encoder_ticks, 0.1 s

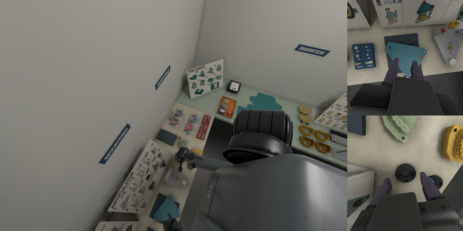R joints -32 -4 -5 95 14 -63 54, 194 -207 44, 0 0 -100, -90 -44 0, 71. L joints 0 46 -100 114 56 -50 32, 128 148 145, 41 -11 -91, -26 -96 0, 32. Torso joints 744. Base. Camera 188 -58 1019, 21 -43 -88, -90 -43 0
1686,2001,1993,3126,2202,1333,2657,71,2046,2570,911,3347,2682,1478,2412,32,744,0,0,2048

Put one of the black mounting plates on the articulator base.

1689,1998,1997,3118,2201,1338,2660,71,2046,2570,910,3348,2682,1478,2411,32,744,0,0,2048
